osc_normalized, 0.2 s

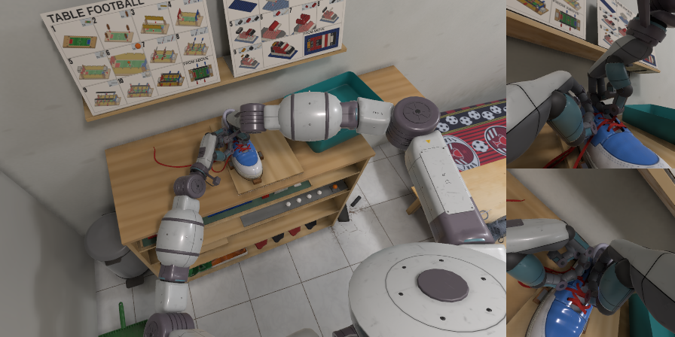R 889 35 880, 0 -13 -99, 100 9 -2, 0, tips 24 50 133, 28 65 135, 9 54 80. L 893 75 873, 31 -82 -49, -80 6 -60, 0, tips 25 -50 133, 29 -65 136, 9 -56 78. Base. Camera 176 271 1826, 51 -20 -84, -37 -93 0

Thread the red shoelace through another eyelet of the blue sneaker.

[-0.002, 0.001, 0.009, 0.000, 0.000, 0.000, 0.99, 0.001, 0.008, -0.005, 0.000, 0.000, 0.000, 0.000, 0.008, -0.002, 0.000, 0.000, 0.000, 0.000, 0.000, 0.000, 1.00, 0.000, 0.000, 0.000, 0.000, 0.000, 0.000, 0.000, 0.000, 0.000, 0.000, 0.000, 0.000]
